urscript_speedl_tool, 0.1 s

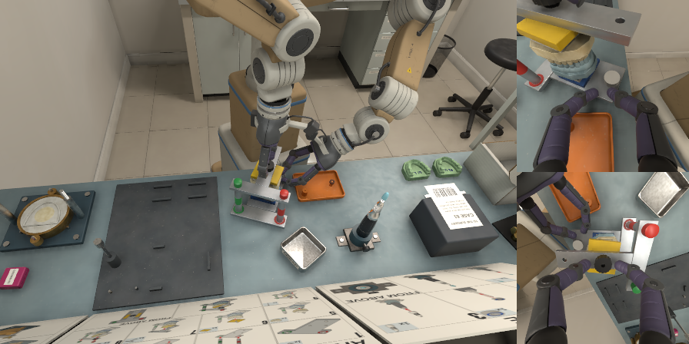R 39 502 433, 0 100 0, -29 0 -96, 35, tips 0 -26 146, 0 25 146. L 89 604 483, -76 64 -12, -16 -1 99, 12, tips 0 14 146, 0 -14 147. Base. Camera 630, 3 78 63, 100 -4 0

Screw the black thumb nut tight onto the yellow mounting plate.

speedl(in_tool([0.002, -0.004, 0.003, 0.00, 0.00, -1.71]), a=5) # right
rq_move(196) # right
set_thumb([0.000, 0.047, 0.000]) # right
set_index([0.000, -0.047, 0.001]) # right
speedl(in_tool([0.000, 0.000, 0.000, 0.00, 0.00, 0.00]), a=5) # left
rq_move(231) # left
set_thumb([0.000, 0.000, 0.000]) # left
set_index([0.000, 0.000, 0.000]) # left
set_base([0.000, 0.000, 0.00])
